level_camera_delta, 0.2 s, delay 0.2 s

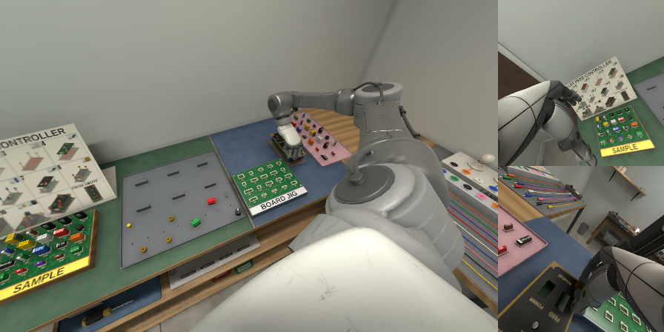R 186 577 574, 0 100 0, 47 0 -88, 6, tips 17 34 123, 19 66 125, 7 47 80, -11 43 71. L -599 219 108, 0 100 0, 63 0 -77, 104, tips 9 10 133, 25 -112 135, 6 -113 135, -11 -113 131. Base. Head -39 48. Camera 636, 0 75 66, 100 0 0

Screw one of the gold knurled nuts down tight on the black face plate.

R500500501500569500494t502514495i501491495m500500496r500500497 L500500500500500500500 B500500500 E501500
